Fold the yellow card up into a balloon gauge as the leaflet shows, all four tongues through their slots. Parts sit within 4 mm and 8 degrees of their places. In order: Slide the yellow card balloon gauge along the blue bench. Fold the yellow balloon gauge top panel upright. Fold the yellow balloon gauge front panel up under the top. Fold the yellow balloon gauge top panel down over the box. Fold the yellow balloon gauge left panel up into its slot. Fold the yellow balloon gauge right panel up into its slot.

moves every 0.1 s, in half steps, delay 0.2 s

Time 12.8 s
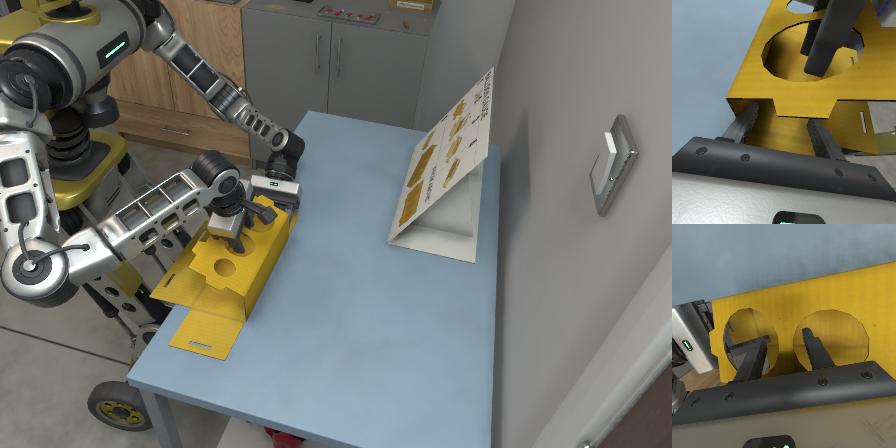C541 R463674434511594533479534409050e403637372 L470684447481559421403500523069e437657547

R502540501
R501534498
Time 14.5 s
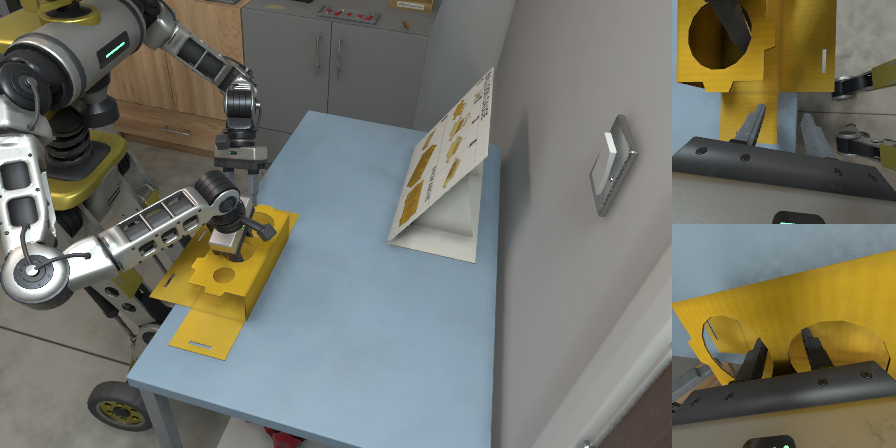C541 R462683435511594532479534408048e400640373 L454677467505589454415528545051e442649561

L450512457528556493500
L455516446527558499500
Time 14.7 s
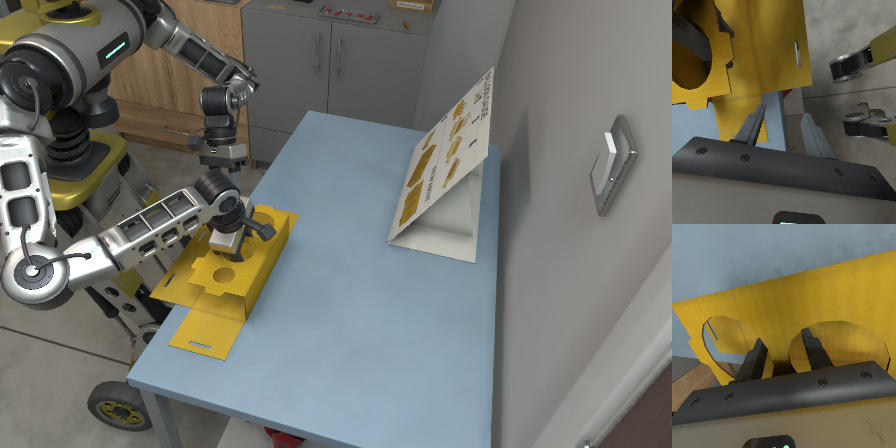C541 R462683435511594532479534408048e400641373 L447677468510592462427533560051e445648558

L457514447527558499500
L456514448526558501500
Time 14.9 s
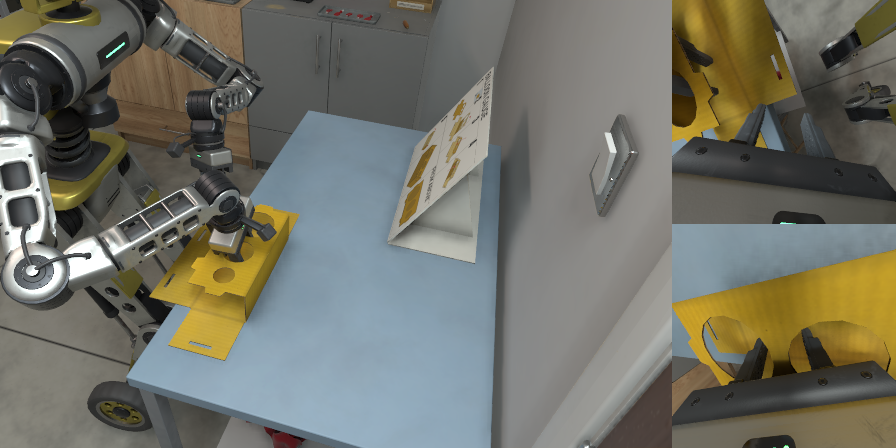C541 R462683435511594532479534408048e400641373 L441678464507595470442529576051e448647549

L457512449524558500500
L464512454522550499500
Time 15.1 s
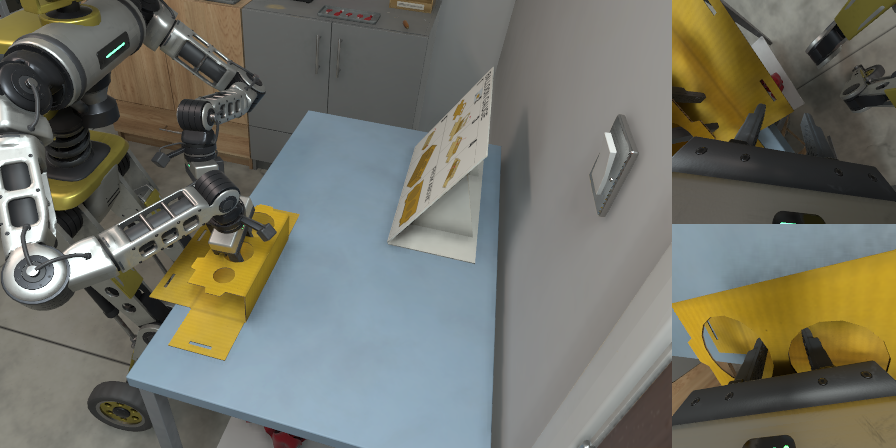C541 R462683435511594532479534408048e400641373 L437680458502598478460521589051e450645538

L470510460518542500500
L479508470513532500500
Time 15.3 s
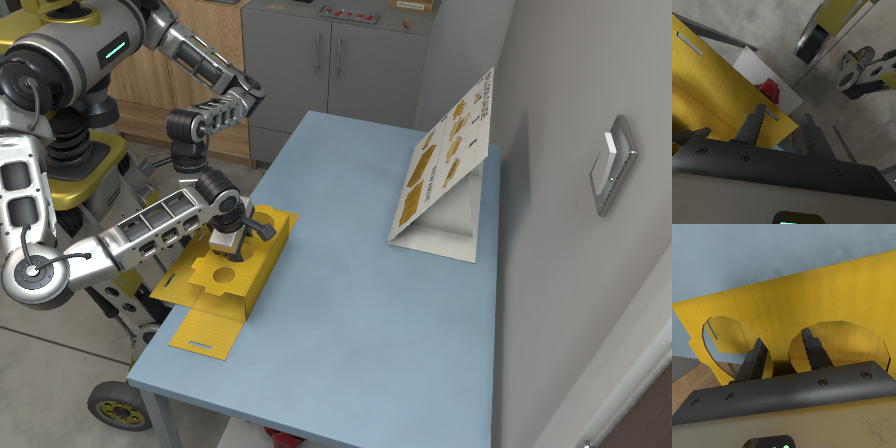C541 R462683435511594532479534408048e400641373 L432681453498599488480512597051e451642528

L485504480511522501500
L493502490506512501500
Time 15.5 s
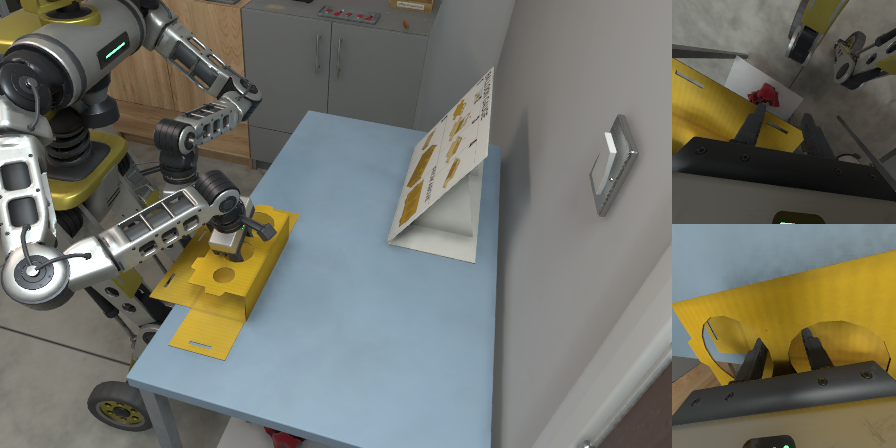C541 R462683435511594532479534408048e400641373 L428682449497600495496505600051e450640519

L498502495
hold
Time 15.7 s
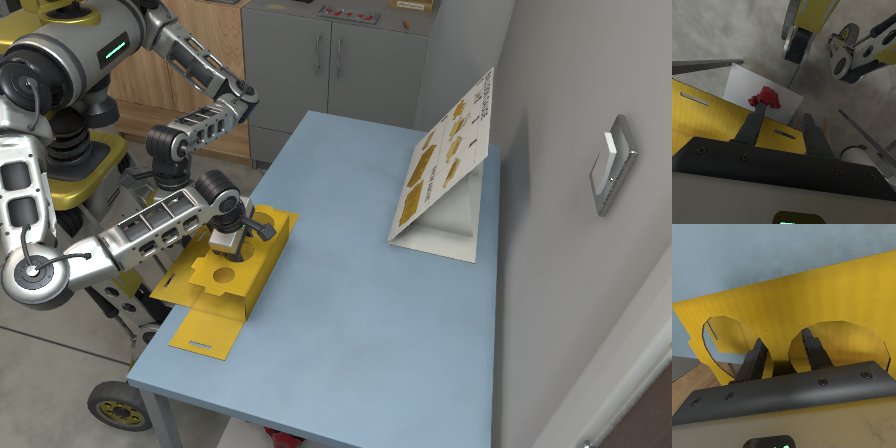C541 R462683435511594532479534408048e400641373 L426683447497600500505500600051e449639515

hold
hold
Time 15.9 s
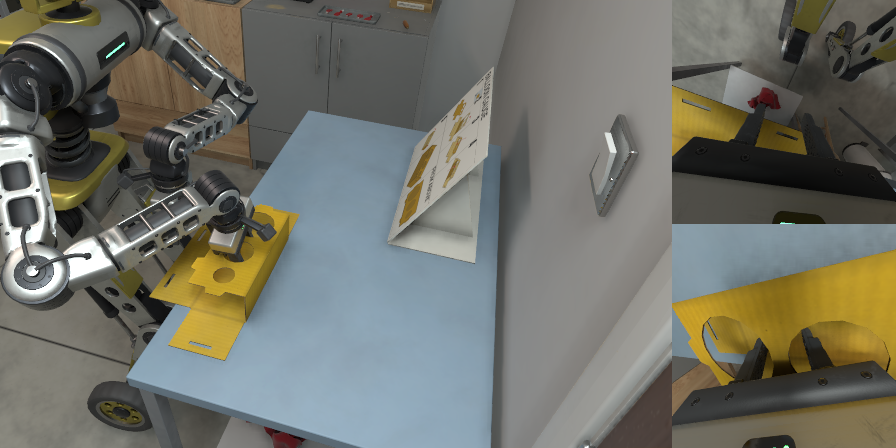C541 R462683435511594532479534408048e400641373 L426683446497600501507500600051e448638514

hold
L503502499
L504502497
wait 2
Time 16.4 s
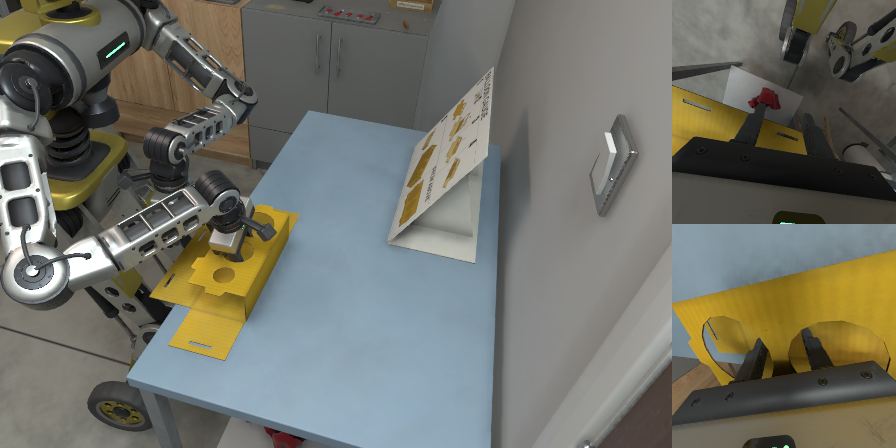C541 R462683435511594532479534408048e400641373 L426683446497600500507500600051e448639514

hold
L505514498e502498501
L507524494e501500503
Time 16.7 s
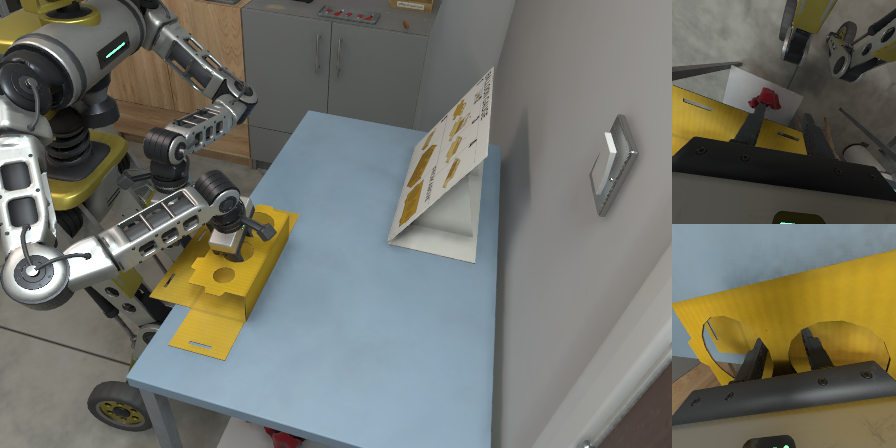C541 R462683435511594532479534408048e400641373 L426683446497600500507500600051e448638514

L509522495
L509512495
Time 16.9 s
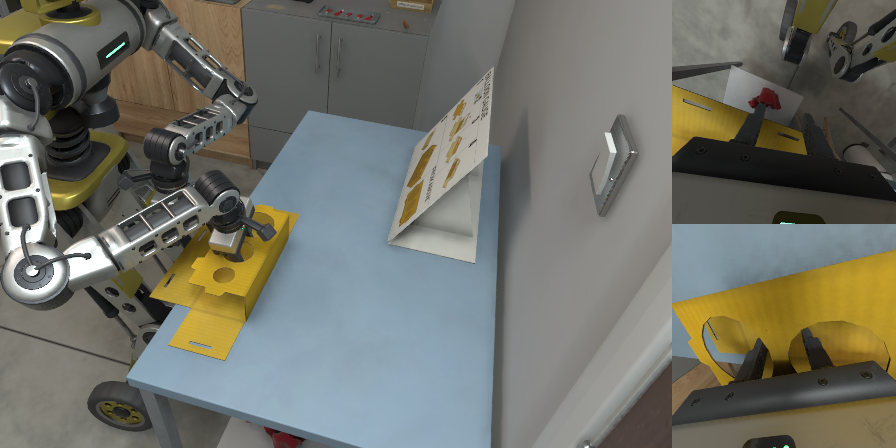C541 R462683435511594532479534408048e400641373 L426684446497600500507500600051e448638514

L511504496
L513500495
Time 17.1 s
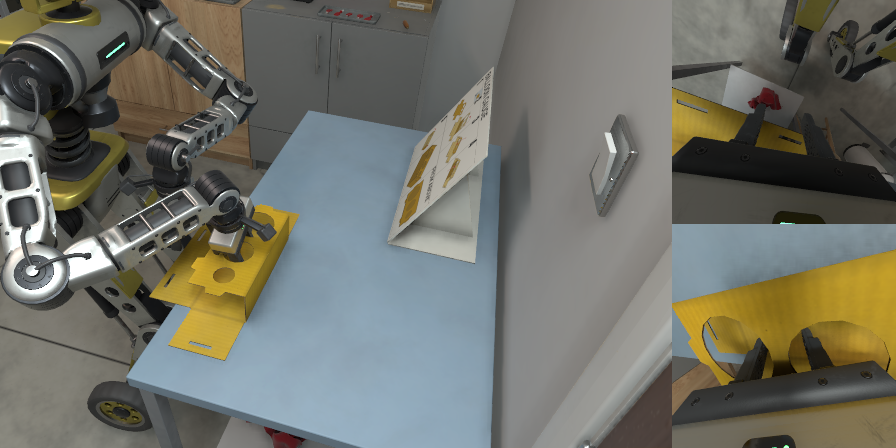C541 R462683435511594532479534408048e400641373 L427686445497600500507500600051e448639514

L512494497496500500500
L512490497489498499500
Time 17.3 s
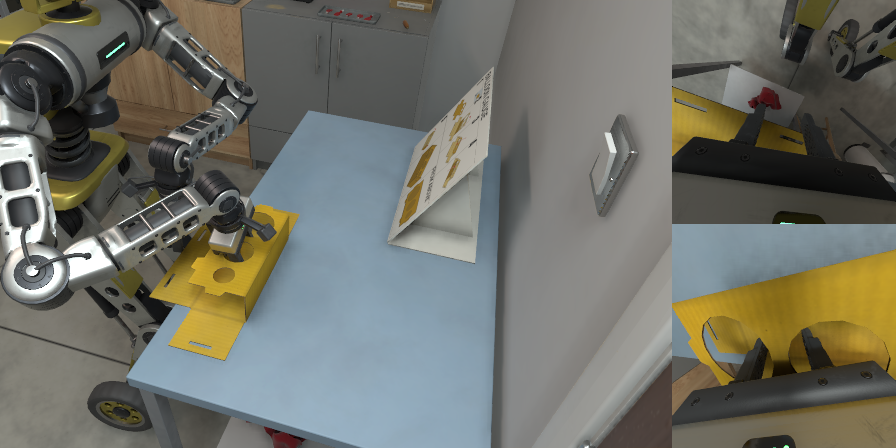C541 R462683435511594532479534408048e400641373 L428687445497600501507500600051e448638514

L513490495481498493500
L515490496475498488500
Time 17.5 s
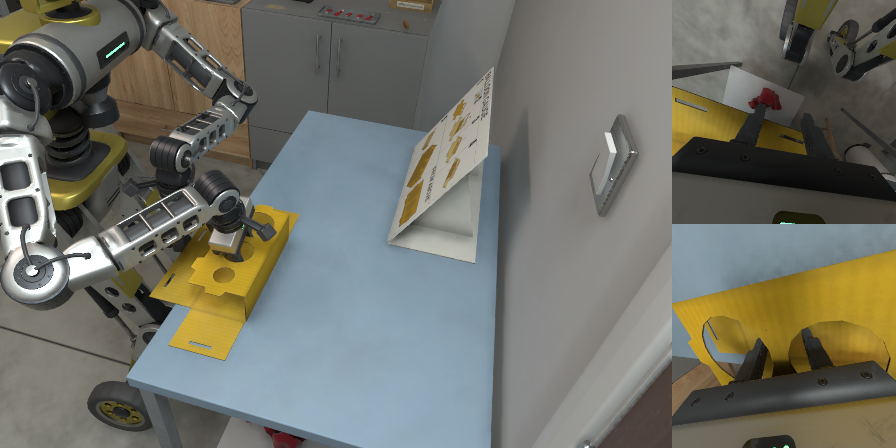C541 R462683435511594532479534408048e400641373 L428686445496600500508501600050e449638514

L518490495470504484500
L520490494470510484500
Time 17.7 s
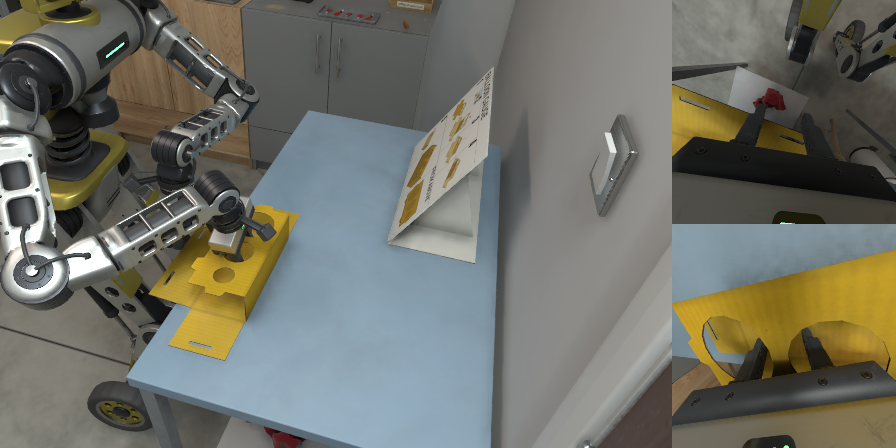C541 R462683435511594532479534408048e400641373 L428685445497600494508507599050e449639517

L525488494473516483500
L527486495478522481500
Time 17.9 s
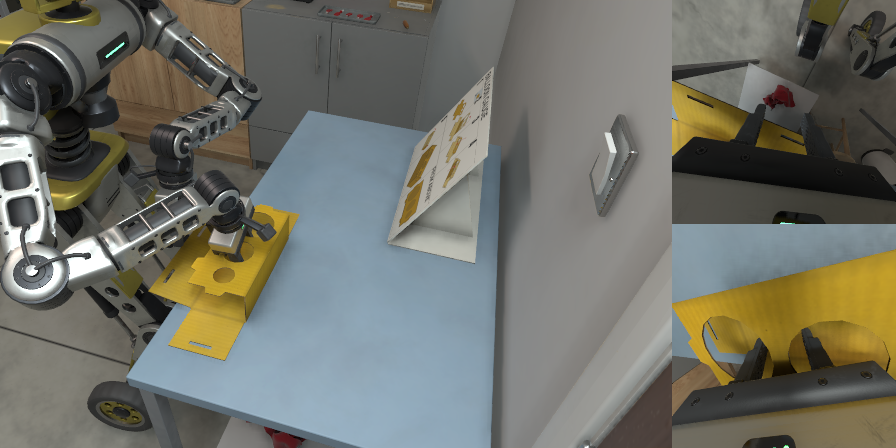C541 R462683435511594532479534408048e400641373 L429684445502599483511516598050e451640521

L526484497482524478500
L524482496483522474500
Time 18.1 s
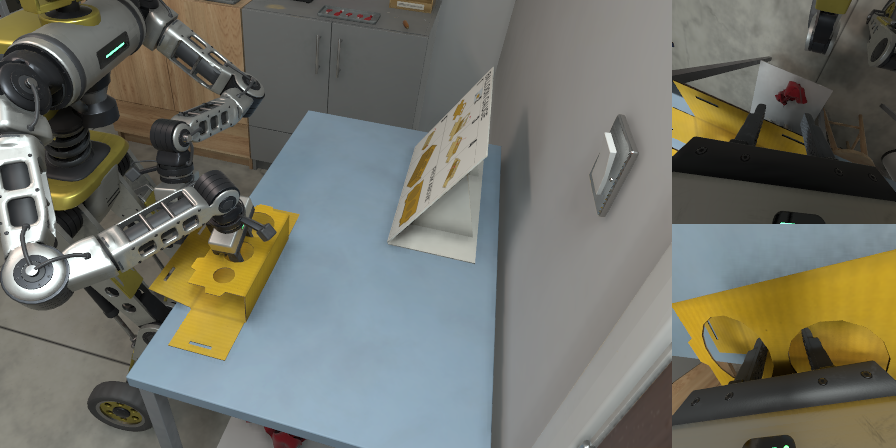C541 R462683435511594532479534408048e400641373 L430682444505596473518525595050e452640526

L527478495488510470500
L537474491490498464500
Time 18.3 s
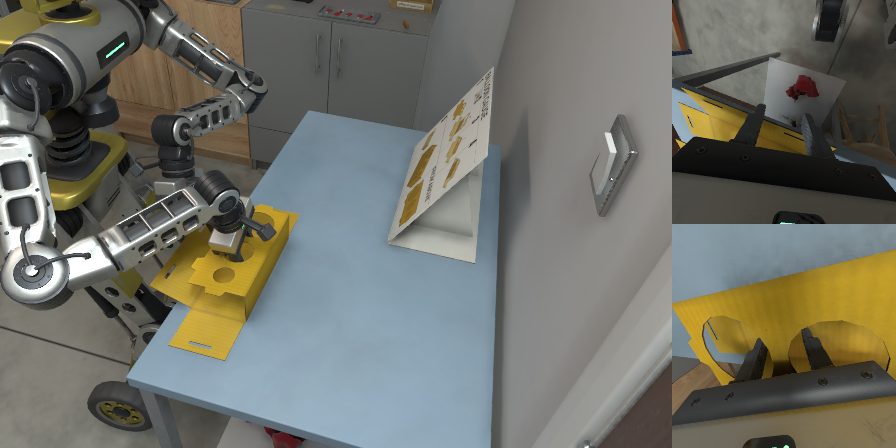C541 R462683435511594532479534408048e400641373 L432680444509594466529530591051e453638529

L551476486491488467500e509480486
L556480484492480470500
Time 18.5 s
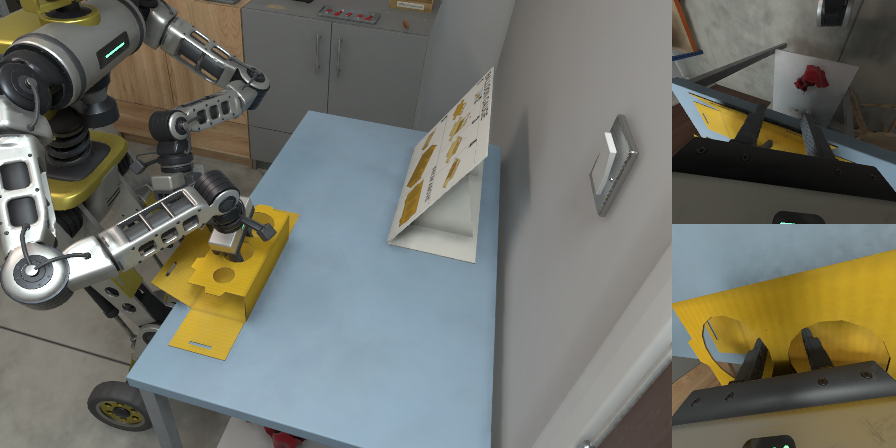C541 R462683435511594532479534408048e400641373 L433678444517590461537531587050e454637530

L555488486496472476500
L546494486497470483500
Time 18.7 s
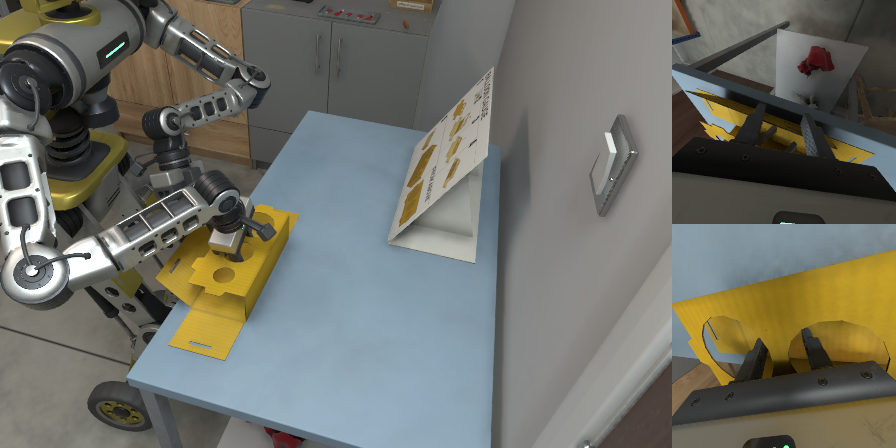C541 R462683435511594532479534408048e400640373 L437675443529586458537530588050e455635529

L534496489497478492500
L528498493499488497500
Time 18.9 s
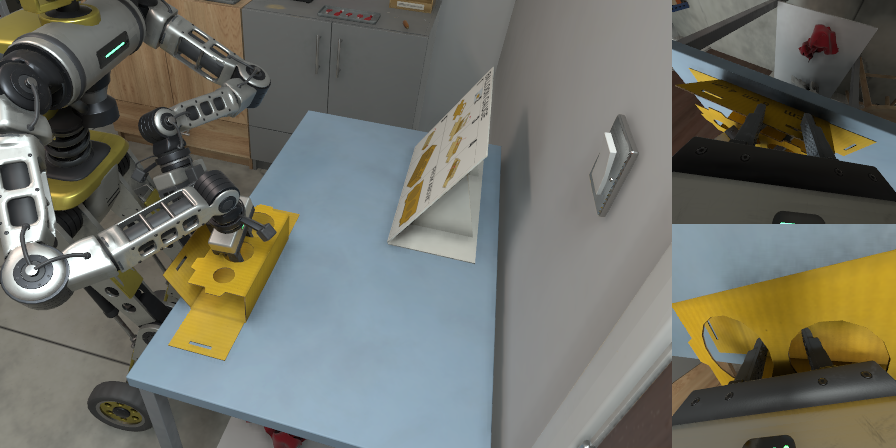C541 R462683435511594532479534408048e400640373 L443673441541582460532528591051e455634526

L525500494500494500500
L523500493
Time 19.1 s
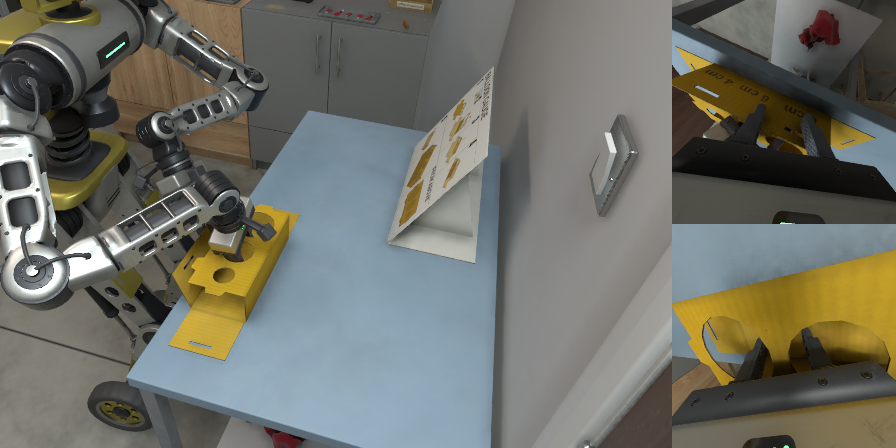C541 R462683435511594532479534408048e400640373 L446672440547580463525528593051e454635523

L520500494
L518502495
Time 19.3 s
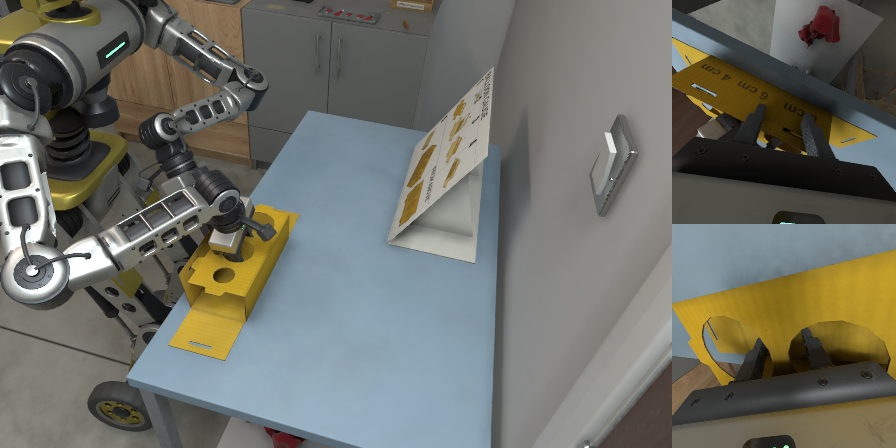C541 R462683435511594532479534408048e400640373 L448672440548580465522528593051e454635523

hold
L510502498
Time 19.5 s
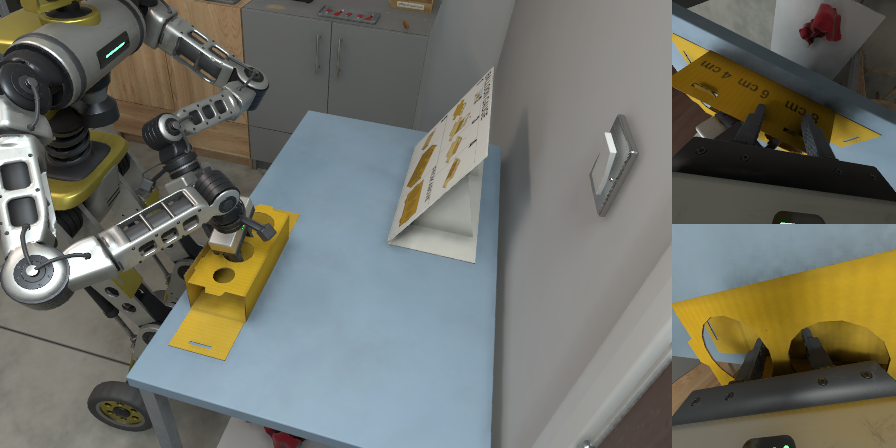C541 R462683435511594532479534408048e400640373 L450672439548580465522528593051e454634524

hold
hold
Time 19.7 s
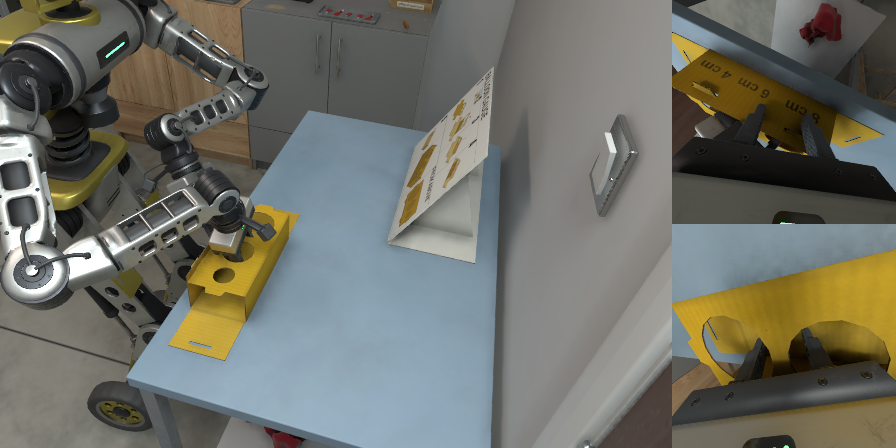C541 R462683435511594532479534408048e400640373 L451672439548580464523528593051e454634524

L489506508499496502500e500500500
L471508524499492506500
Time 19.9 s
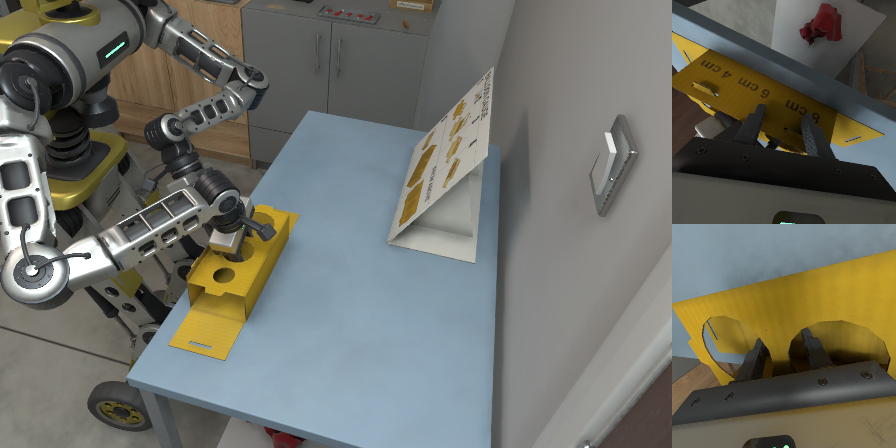C541 R462683435511594532479534408048e400640373 L451672439548580464523528593051e455634524

L467510551496484522500
L479508574493474539500
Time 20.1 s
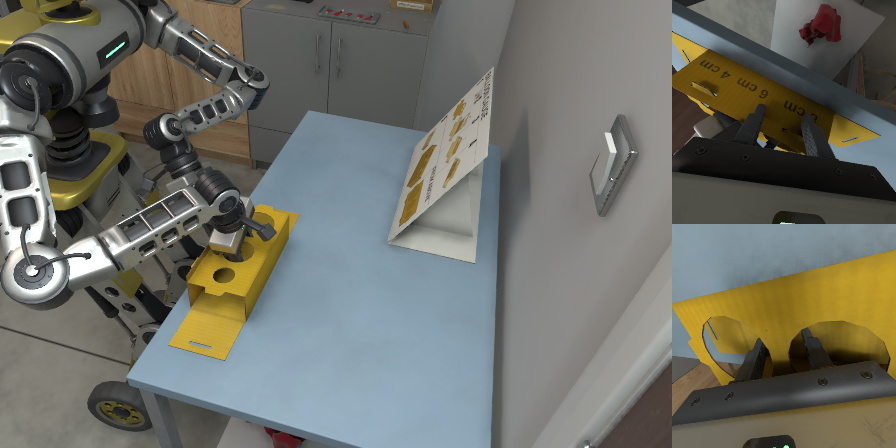C541 R462683435511594532479534408048e400640373 L449673440547581465521529594051e455634524

L492506587493468548500
L499502588492466549500e490520597
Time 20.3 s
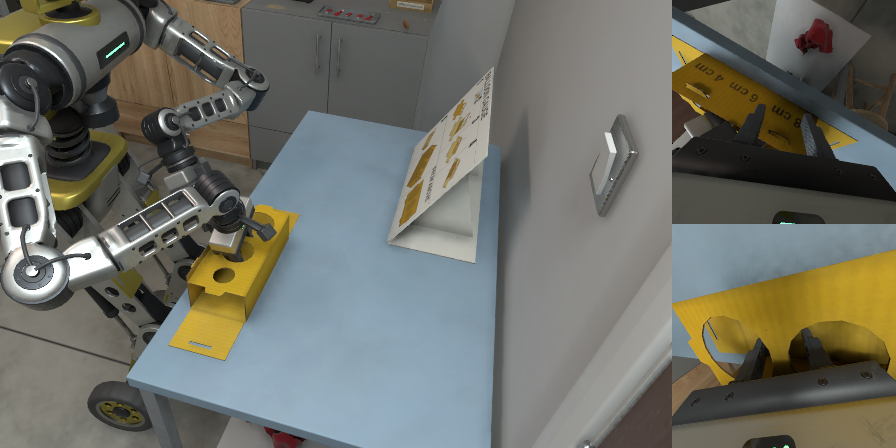C541 R462683435511594532479534408048e400640373 L446673447542584466511532594051e454636527

L503500588492464549500e486514601
L508502583493464548500e481512597
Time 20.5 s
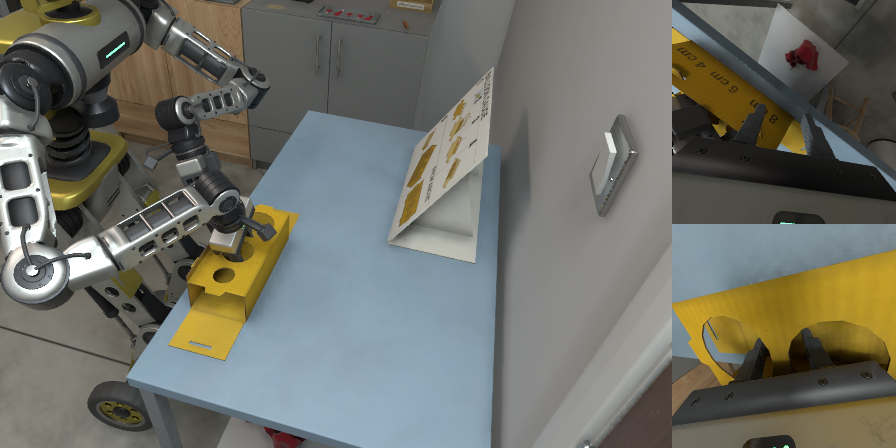C541 R462683435511594532479534408048e400640373 L445674456530590468494535593051e453640537

L525508569498460541500e481508575
L545512554507454532500e488502545
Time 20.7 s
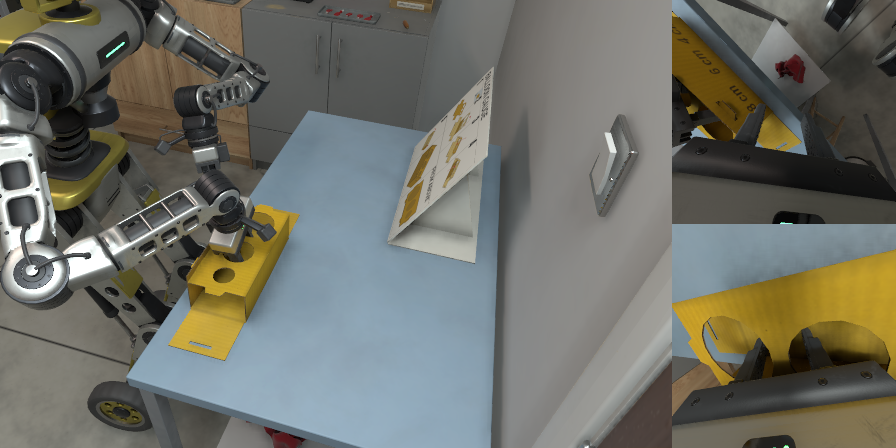C541 R462683435511594532479534408048e400640373 L445673465518593468475535590051e452642548

L567520536516448523500e501496507
L580526522522446515500
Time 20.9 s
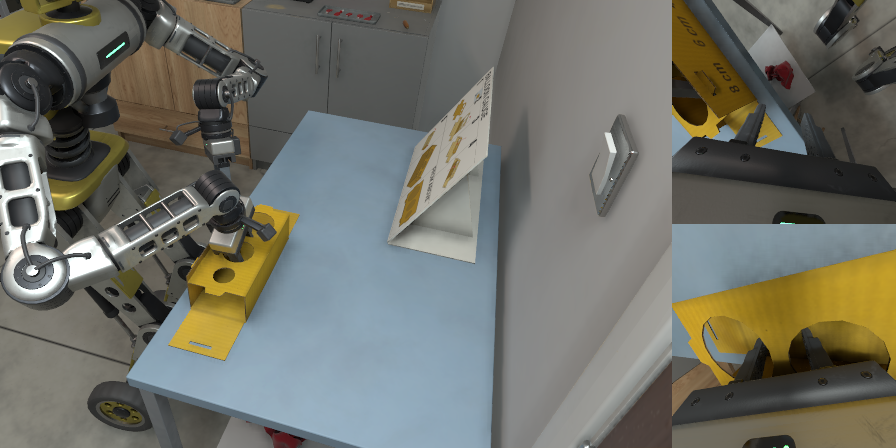C541 R462683435511594532479534408048e400641373 L448674472510595470457531585051e449643556

L586526514524448511500
L582524514524448511500
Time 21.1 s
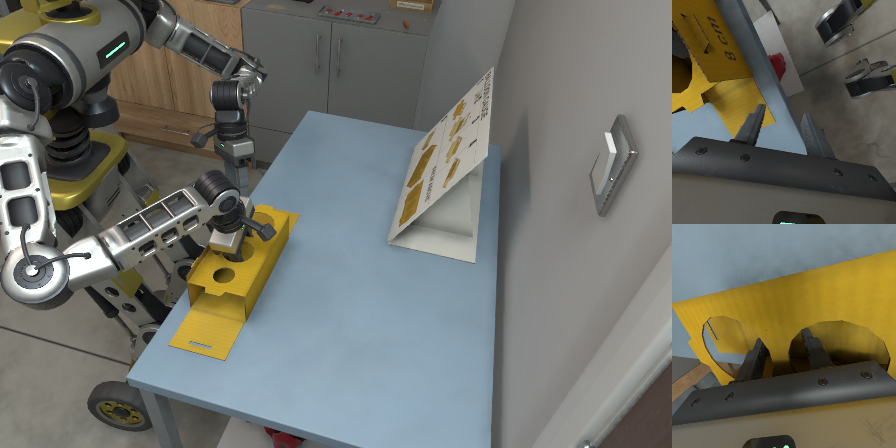C541 R462683435511594532479534408048e400640373 L456676476507597478439522576051e449642558

L574520512522454510500
L562518509519462507500
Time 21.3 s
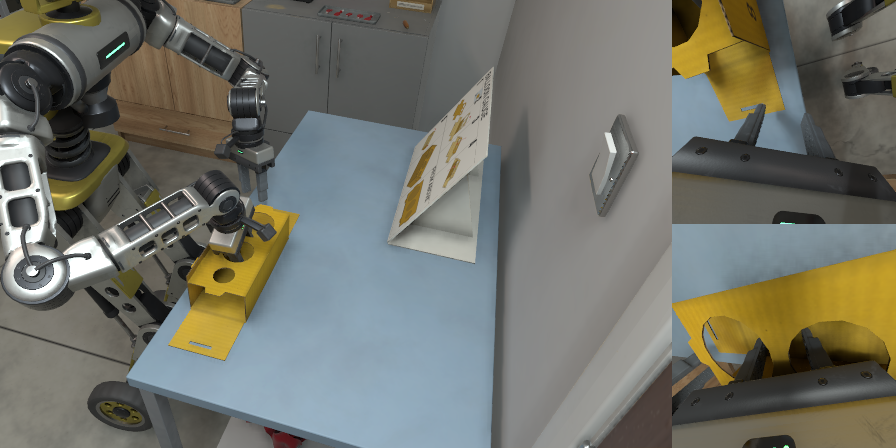C541 R462683435511594532479534408048e400641373 L465679478506599488425512565051e451642554

L548514507514472504500
L533510504510480502500
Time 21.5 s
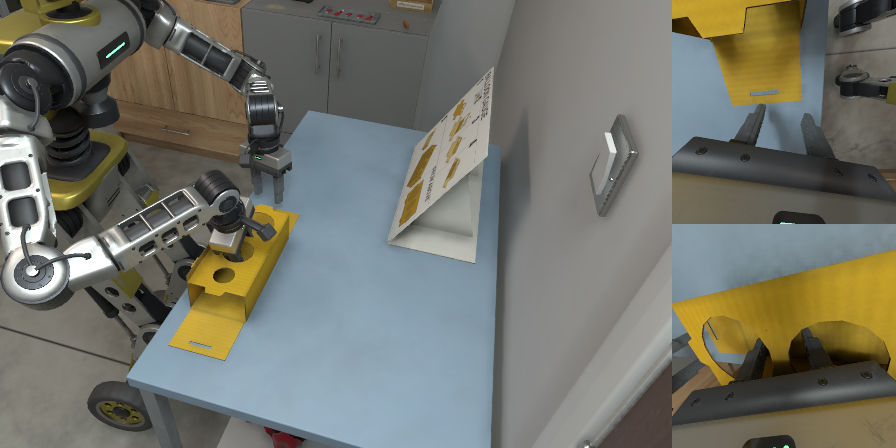C541 R462683435511594532479534408048e400641373 L472681479503600497415505552051e452641550

L519506502505488503500
hold
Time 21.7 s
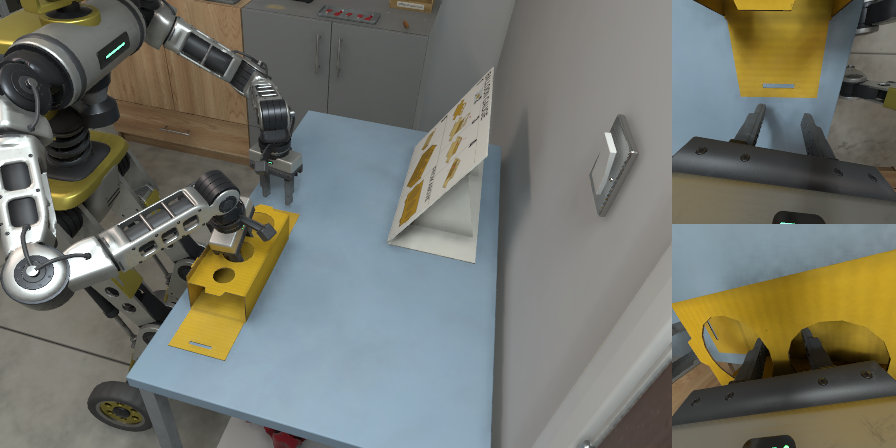C541 R462683435511594532479534408048e400641373 L476682480502600501410501544051e453640547

hold
hold
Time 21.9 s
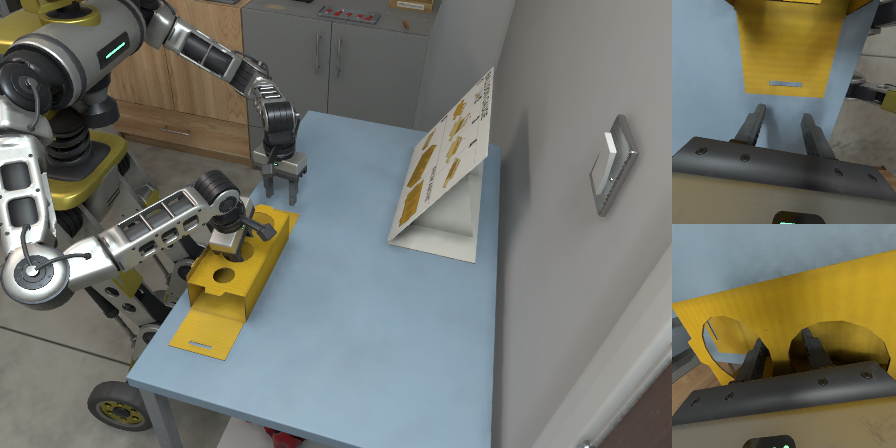C541 R462683435511594532479534408048e400641373 L478683480501600503409500541051e453639545

L505514498
L507526494
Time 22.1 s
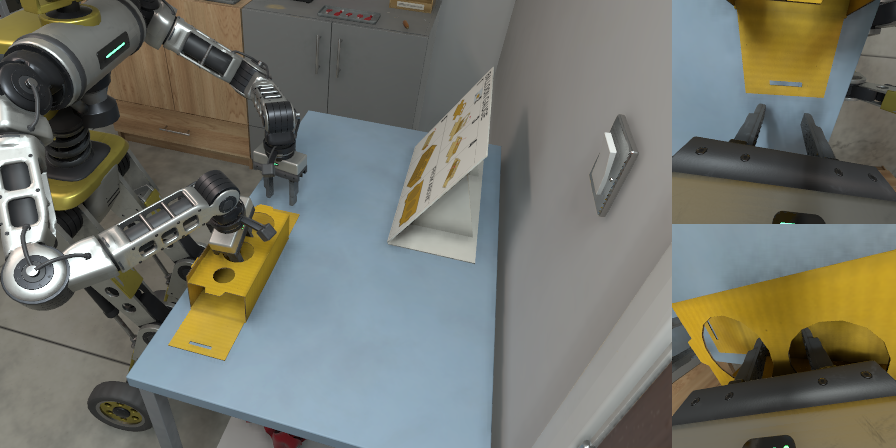C541 R462683435511594532479534408048e400641373 L478683480501600503409500541051e454639545

L504524491
L502512492
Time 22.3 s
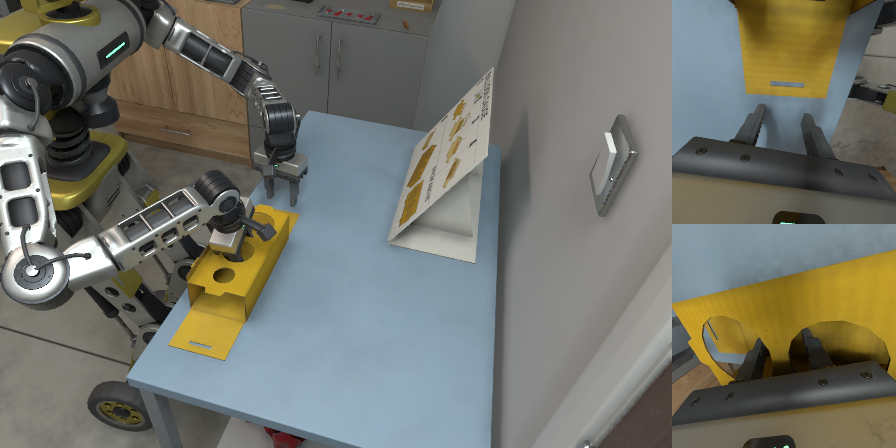C541 R462683435511594532479534408048e400641373 L478684480501600503409500541051e453640545

L499504488
L499504484500500500500
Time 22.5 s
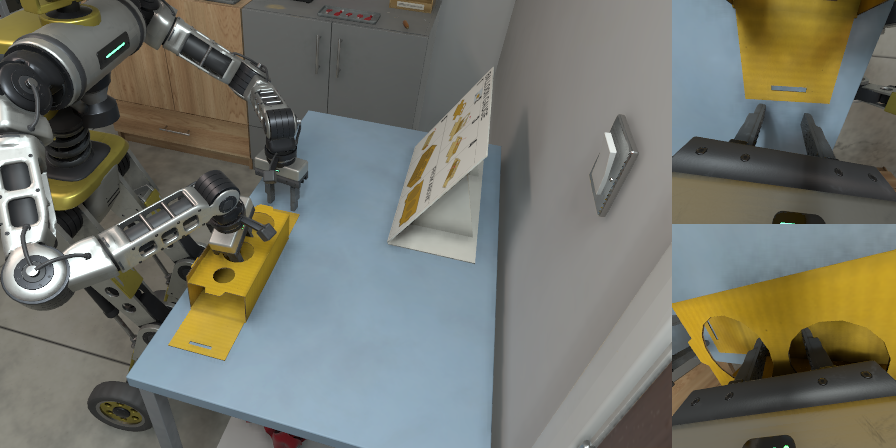C541 R462683435511594532479534408048e400641373 L478686479501600503409500541050e453640544

L498498486499500497500
L500494491496500494500
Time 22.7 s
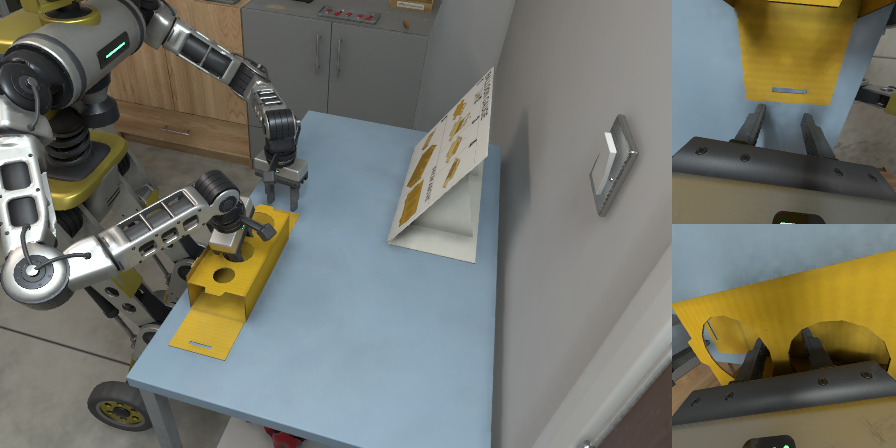C541 R462683435511594532479534408048e400641373 L478686478502600503409500540050e453640544

L499490493486502487500e498500528
L500490491477500483500
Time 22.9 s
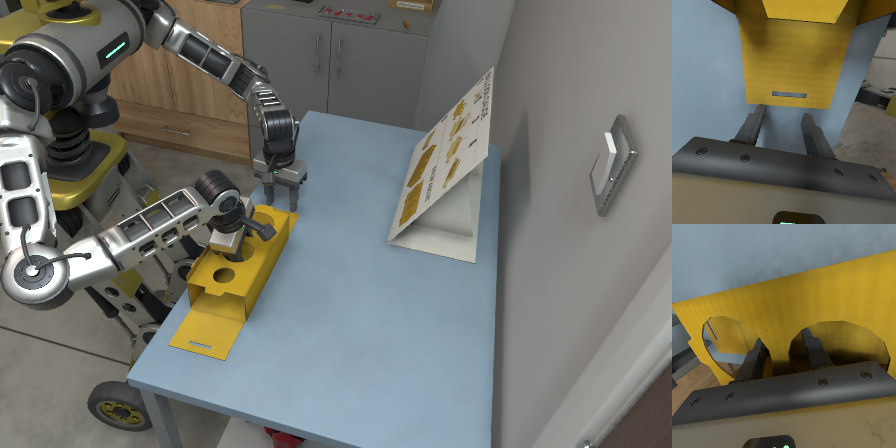C541 R462683435511594532479534408048e400641373 L478686478503600503408502540050e453640543

L499490488472496480500
L496488485471488482500
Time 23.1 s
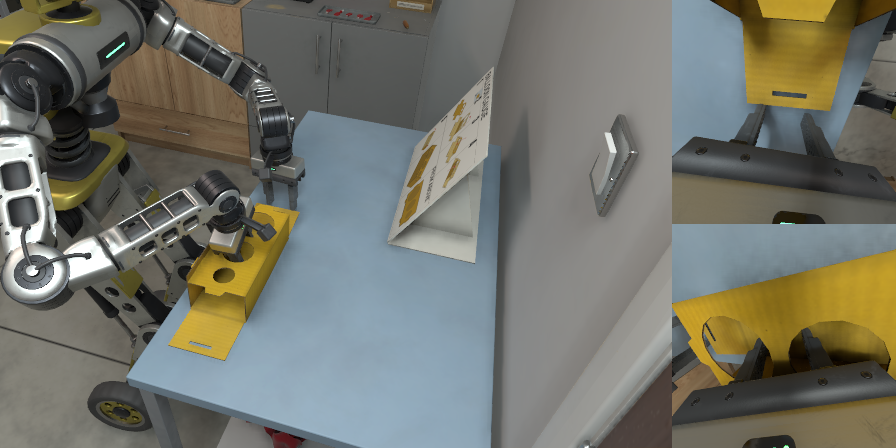C541 R462683435511594532479534408048e400641373 L478684477509600498409509540050e453641545

L496486480472482485500
L495486478474476490500
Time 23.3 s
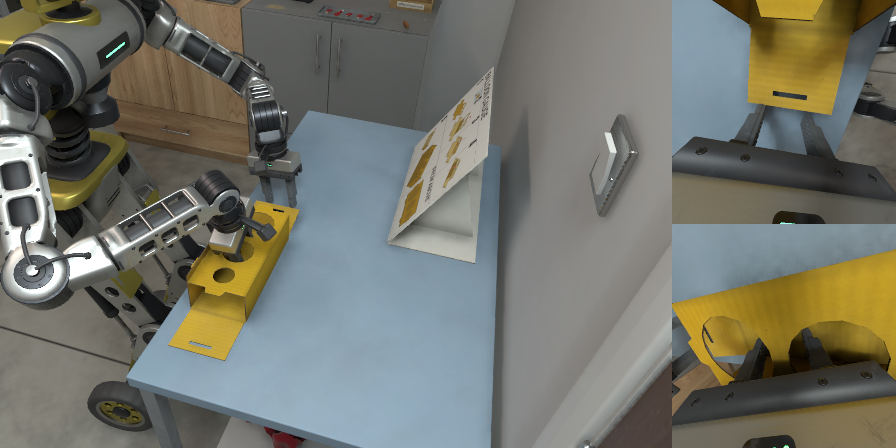C541 R462683435511594532479534408048e400640373 L478683477516598488409520536050e451642550

L496484480471476495500
L495482482470478499500
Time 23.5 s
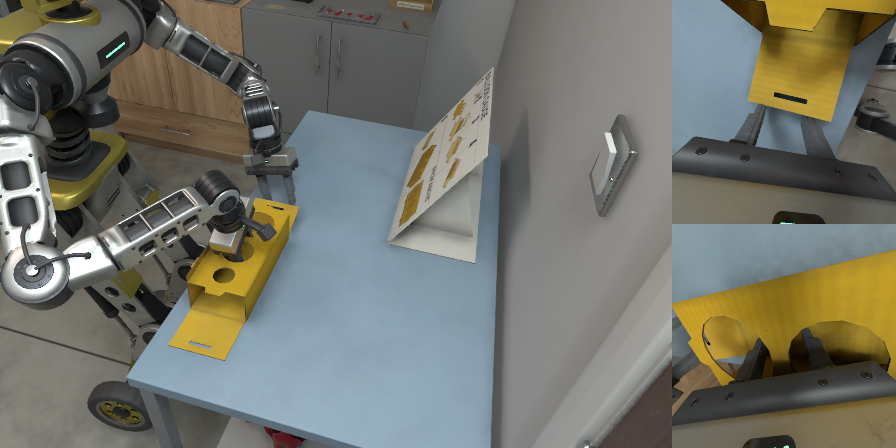C541 R462683435511594532479534408048e400640373 L477682475523595481407528526050e449644554

L496478476467488504500
L492474465465500508500
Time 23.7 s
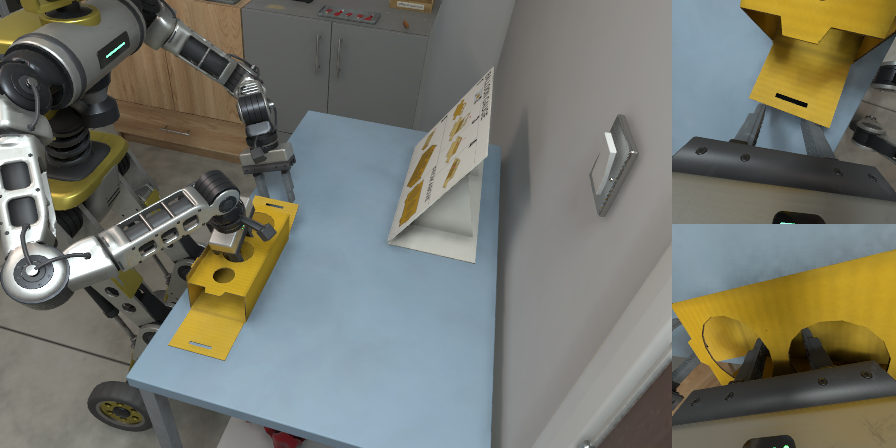C541 R462683435511594532479534408048e400640373 L477680474526593473406531515050e447646556

L492476456466512506500
L489482448471520506500e496504500
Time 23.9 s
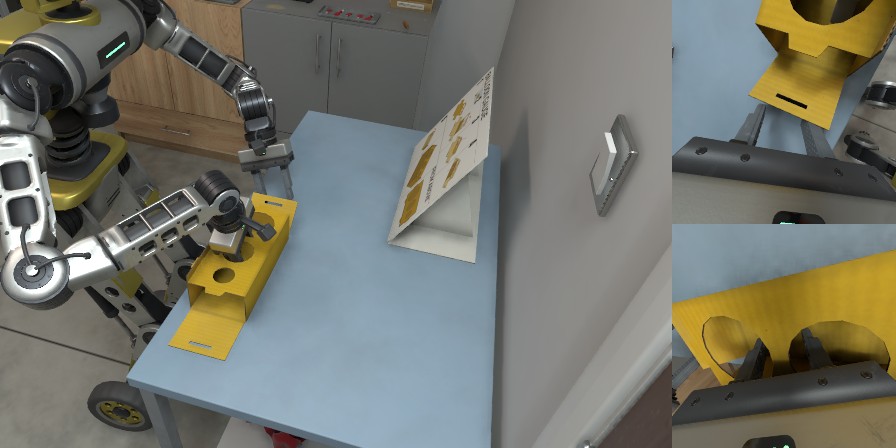C541 R462683435511594532479534408048e400640373 L476677472526589463405530508051e444648558

L491488449477526507500e505498494
L493494457484528506500
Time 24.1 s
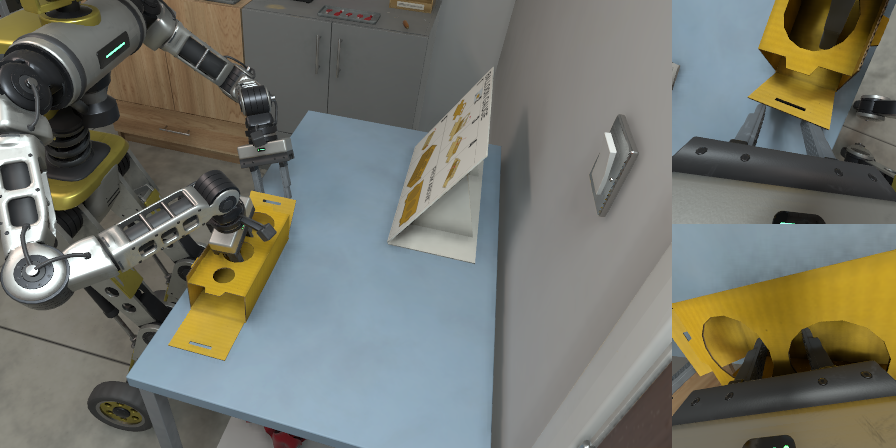C541 R462683435511594532479534408048e400640373 L475674467522585452405530510050e443649559

L497494470492522503500
L497498474497512501500
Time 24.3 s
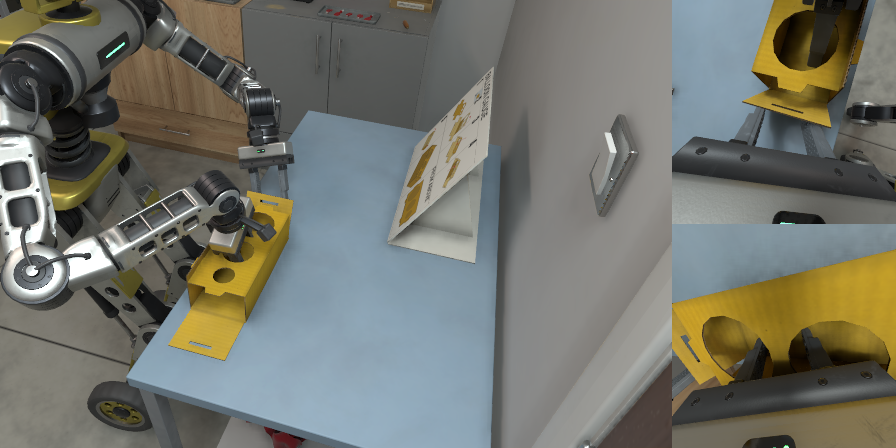C541 R462683435511594532479534408048e400641373 L474673462514582444406528517051e443649558

L498502477
L498502481500502500500
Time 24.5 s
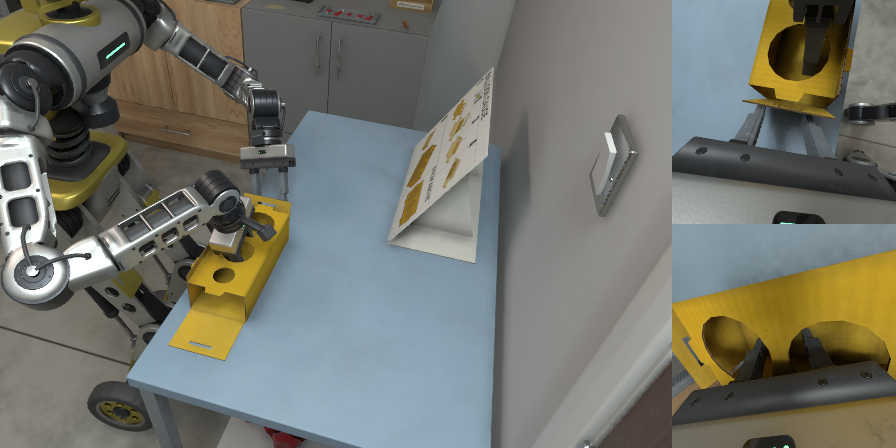C541 R462683435511594532479534408048e400641373 L473672459509580441407528523051e444649557

L499500484
L500500487
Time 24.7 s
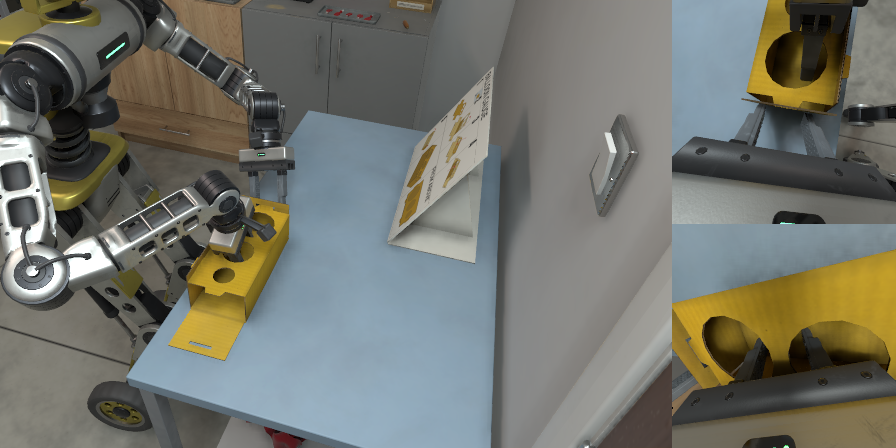C541 R462683435511594532479534408048e400641373 L473672457509580441407528524051e445649555

L500502491
hold
